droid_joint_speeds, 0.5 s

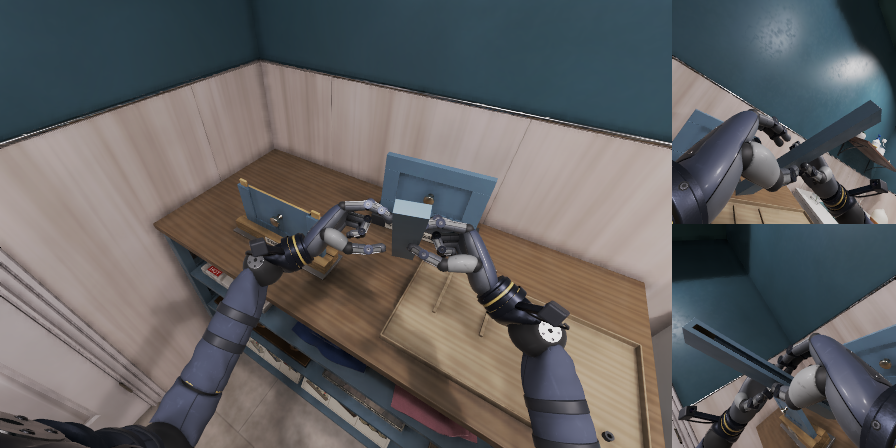R joints 9 12 -13 109 102 -37 -8, 501 -12 309, 0 100 0, 86 0 50, 14, tips 15 31 124, 24 59 126, 6 60 125, -10 43 56, -22 42 51. L joints 8 12 -6 108 105 -45 -9, 500 48 309, -2 -100 0, -86 2 -51, 38, tips 15 -20 124, 24 -73 126, 6 -73 126, -10 -40 66, -21 -39 59. Torso joints 800. Base. Head 16 43. Camera 130 23 667, 70 20 -68, 28 -96 0

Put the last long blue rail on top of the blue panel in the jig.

[0.00, 0.00, 0.00, 0.00, 0.00, 0.00, 0.01, 1.00, 0.000, 0.000, 0.000, 0.000, 0.000, 0.000, 0.000, 0.000, 0.000, 0.000, 0.000, 0.000, 0.000, 0.000, 0.000, 0.04, 0.05, -0.19, -0.02, 0.09, 0.18, -0.10, 0.61, 0.000, 0.000, 0.000, 0.000, 0.000, 0.000, 0.000, 0.000, 0.000, 0.000, 0.000, 0.000, 0.000, 0.000, 0.000, -0.002, 0.000, 0.000, 0.000, 0.00, 0.00]
